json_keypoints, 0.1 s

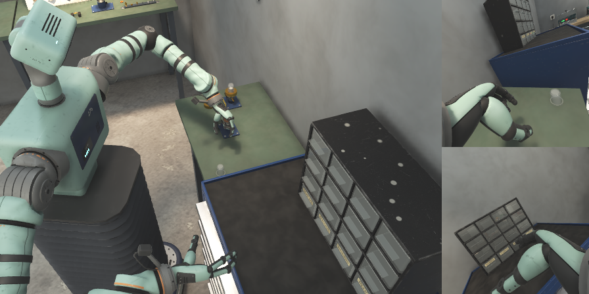R 476 -298 304, 36 91 -20, 93 -37 3, 81, tips 13 -10 103, 18 89 104, 3 90 105. L 431 300 93, -6 -42 -91, -93 34 -9, 30, tips 13 -10 104, 13 -69 105, 5 -37 63. Base. Camera 564 -721 1069, -10 69 -71, 99 10 -4
{"right": {"points": [432.1, -406.8, 327.2, 428.9, -279.2, 302.3, 522.5, -316.0, 305.0], "thumb": [12.6, -10.3, 103.3], "index": [17.8, 89.0, 104.3], "middle": [3.4, 89.6, 105.3]}, "left": {"points": [438.5, 350.4, 201.2, 407.7, 308.7, 90.2, 454.3, 291.6, 94.9], "thumb": [13.0, -10.2, 104.0], "index": [12.8, -68.8, 104.8], "middle": [5.3, -36.6, 62.6]}, "base": [0.0, 0.0, 0.000]}

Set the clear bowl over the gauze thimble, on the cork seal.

{"right": {"points": [432.1, -406.8, 327.1, 428.9, -279.1, 302.2, 522.5, -315.9, 305.0]}, "left": {"points": [435.5, 331.2, 191.9, 405.3, 275.5, 86.9, 454.2, 264.6, 90.7], "thumb": [13.1, -9.4, 104.6], "index": [12.8, -69.4, 104.9]}, "base": [0.1, 0.0, 0.000]}
